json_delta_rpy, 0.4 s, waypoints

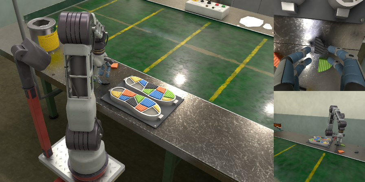R 666 234 30, 0 0 -100, -99 -11 0, 45, tips 18 -30 146, 18 31 147, -18 31 147, -18 -31 147. Camera -170 -614 879, 63 46 -62, 60 -80 2

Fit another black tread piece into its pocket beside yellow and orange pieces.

{"arm": {"position": {"x": -0.2, "y": -0.4, "z": -4.3}, "rotation": {"roll": 0.0, "pitch": 0.1, "yaw": -0.1}, "grip": 0.35, "thumb": {"thumb_x": 0.0, "thumb_y": 1.5, "thumb_z": 0.0}, "index": {"index_x": 0.0, "index_y": -1.5, "index_z": 0.0}, "middle": {"middle_x": 0.0, "middle_y": -0.7, "middle_z": 0.0}, "ring": {"ring_x": 0.0, "ring_y": 2.0, "ring_z": 0.0}}}
